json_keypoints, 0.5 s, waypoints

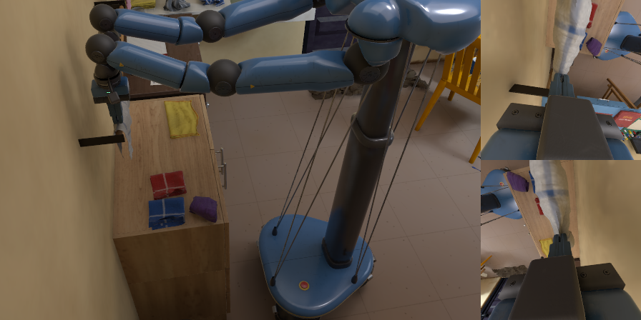R 735 -89 1300, 0 0 -100, 100 0 0, 2. L 735 78 1301, 0 0 -100, -100 0 0, 5. Base. Camera 568 1118 2124, -13 -70 -71, -98 17 1
{"right": {"points": [735.5, -88.2, 1420.1, 724.3, -88.7, 1300.1, 746.3, -88.6, 1300.0]}, "left": {"points": [735.4, 77.6, 1420.9, 722.7, 77.8, 1300.9, 747.5, 77.8, 1300.8]}, "base": [0.0, 0.0, 0.000]}

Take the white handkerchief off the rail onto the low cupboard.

{"right": {"points": [735.1, -88.4, 1419.6, 722.7, -88.7, 1299.6, 747.7, -88.8, 1299.6]}, "left": {"points": [734.7, 78.7, 1420.7, 723.9, 77.8, 1300.6, 746.7, 77.9, 1300.7]}, "base": [0.0, -0.6, 0.000]}
